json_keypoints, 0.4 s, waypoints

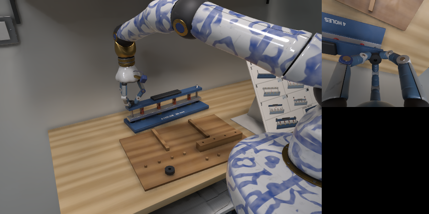R 666 199 107, 1 1 -100, 23 97 1, 23, tips 0 -20 146, 17 9 146, -16 9 146. Base. Camera -122 462 488, 80 -40 -44, -46 -89 -4
{"arm": {"points": [665.2, 198.2, 227.3, 661.0, 178.0, 107.2, 670.7, 219.6, 107.5], "thumb": [0.0, -19.6, 145.9], "index": [17.2, 9.2, 145.6], "middle": [-16.3, 9.4, 145.6]}, "base": [0.0, 0.0, 0.000]}

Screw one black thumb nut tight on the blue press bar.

{"arm": {"points": [665.0, 197.6, 228.0, 653.7, 191.5, 107.9, 678.0, 204.7, 108.1], "thumb": [0.0, -4.9, 138.9], "index": [-2.7, -1.2, 134.2], "middle": [1.9, -1.1, 134.8]}, "base": [-0.1, 0.2, 0.000]}
